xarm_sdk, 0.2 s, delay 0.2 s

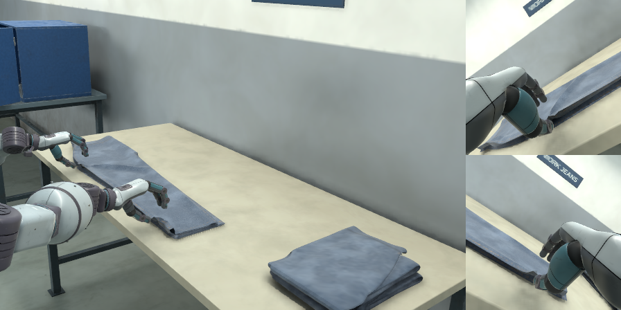R 710 -357 60, 63 1 -78, 78 2 63, 44, tips 21 26 153, 30 90 155, 6 90 155. L 701 249 55, 62 -3 -79, -79 4 -62, 44, tips 22 -26 154, 30 -90 155, 6 -90 155. Base. Camera 27 -1633 733, 58 75 -32, 80 -60 3
right.set_servo_cartesian([710.0, -356.8, 59.7, 141.3, 0.4, 91.2])
right.set_gripper_position(313)
right.move_thumb(21.5, 25.9, 152.9)
right.move_index(30.2, 90.1, 154.9)
right.move_middle(6.0, 90.2, 154.5)
left.set_servo_cartesian([701.1, 248.8, 55.4, -141.9, 0.0, -92.7])
left.set_gripper_position(315)
left.move_thumb(21.8, -25.6, 153.5)
left.move_index(29.9, -90.2, 154.6)
left.move_middle(6.0, -89.9, 154.5)
base.move(0.0, 0.0, 0.0)

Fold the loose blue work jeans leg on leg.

right.set_servo_cartesian([695.5, -368.5, 94.0, 146.3, 0.3, 94.4])
right.set_gripper_position(311)
right.move_thumb(21.4, 26.1, 152.9)
right.move_index(30.3, 90.0, 154.9)
right.move_middle(6.0, 90.2, 153.8)
left.set_servo_cartesian([684.5, 260.7, 90.0, -147.3, 0.2, -95.8])
left.set_gripper_position(316)
left.move_thumb(21.6, -25.3, 153.7)
left.move_index(29.9, -90.9, 154.7)
left.move_middle(6.0, -90.1, 154.6)
